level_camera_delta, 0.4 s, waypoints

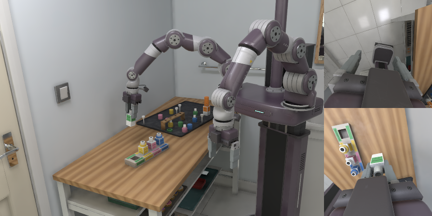R -192 547 1511, -12 99 -1, -76 -9 65, 36. L 190 530 959, 0 100 0, -58 0 82, 94. Base. Camera 742, -2 32 95, 100 5 0

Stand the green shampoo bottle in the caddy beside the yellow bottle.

R500500499500501500495 L500500499500500500500 B550598501
